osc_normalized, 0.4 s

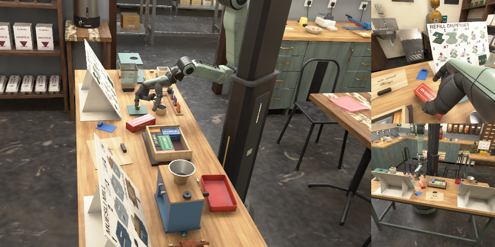R 191 398 109, -21 54 -81, 93 36 0, 45, tips 20 12 149, 20 100 150, 8 52 90, -13 48 80. Base. Camera -859 1421 883, 53 -68 -50, -74 -66 11

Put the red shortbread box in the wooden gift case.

[0.010, -0.055, -0.007, -0.004, -0.009, -0.436, 0.21, 0.000, 0.000, 0.000, 0.000, 0.000, 0.000, 0.000, 0.000, 0.000, 0.000, 0.000, 0.000, 0.000, 0.000, 0.000]
